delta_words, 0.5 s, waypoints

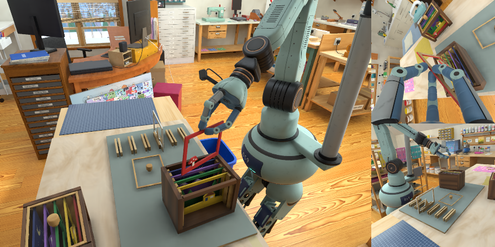R 58 314 500, -57 60 -57, 41 80 43, 8, tips 0 -21 147, 7 2 146, -7 2 146. Base. Camera 1501, 1 52 86, 100 -2 0

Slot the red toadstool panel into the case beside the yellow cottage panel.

R right 7 down 4 near 67 tipaway 4 cw 21 tipright 5 open 8i480497488m521498488 B500500500
